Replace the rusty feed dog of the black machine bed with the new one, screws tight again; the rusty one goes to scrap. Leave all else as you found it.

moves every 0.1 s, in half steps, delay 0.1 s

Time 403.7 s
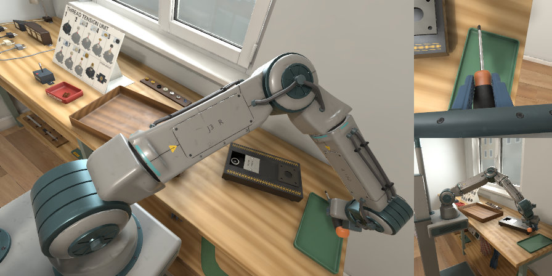C544 R629637331528585545594485470026e543542338

R529562480531520503500e548552447
R527568481531518503500e544560448
R523570482527518502500
R515564488516512502500
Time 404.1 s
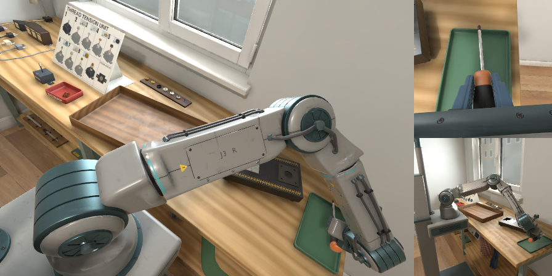C544 R636650327533574559589496455026e553553327

R505550496506504500500
R500528500502500499500
hold
hold
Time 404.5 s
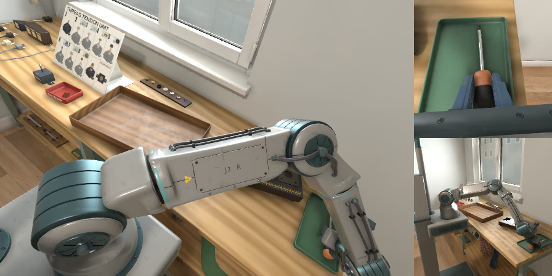C544 R637659326534571561588499452026e557562322

hold
R499500503500500500510
hold
hold
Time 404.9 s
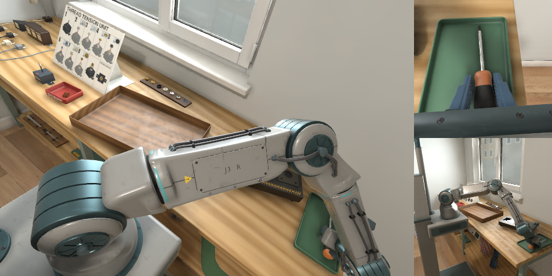C544 R637659326534571562588499452036e557562322

hold
R499498498
R499486498
R497468499
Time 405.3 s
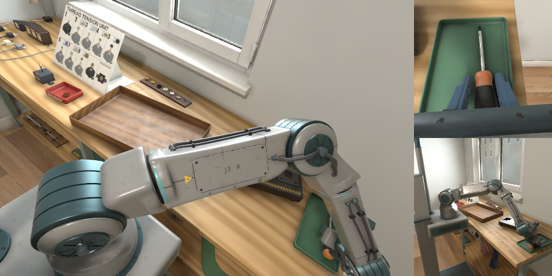C544 R637659326534571562588499452036e557562322

R490438495
R479418489e477434511
R468406485e470424512
R463408482e467424509
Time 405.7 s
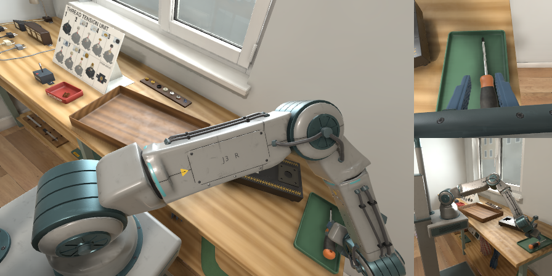C544 R634645324535571561587499452036e554552323

R460410479e465424503
R454416477
R454424477
R460438479
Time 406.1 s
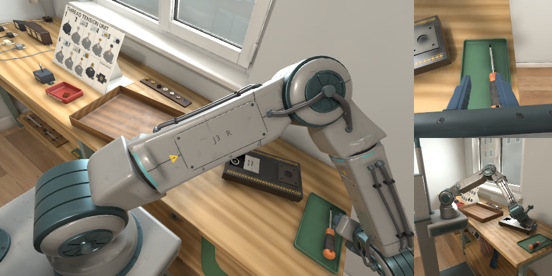C544 R625627320535571561587499452036e547537324

R476464488
hold
R500500500
hold
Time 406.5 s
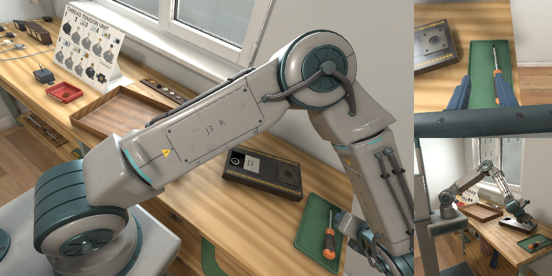C544 R621621318535571561588499452036e542529323

hold
hold
hold
hold
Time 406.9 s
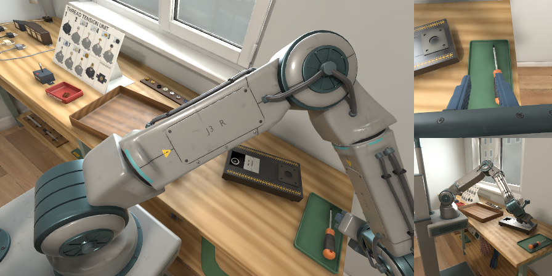C544 R621621318534571561588499452036e542529323

hold
hold
hold
hold
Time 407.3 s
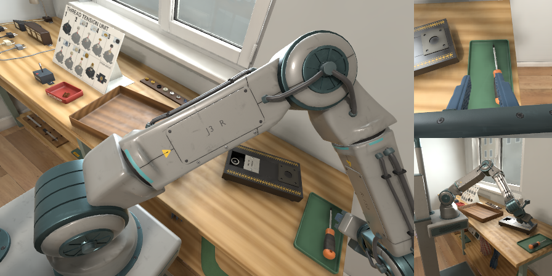C544 R621621318534571561588499452036e542529323

done
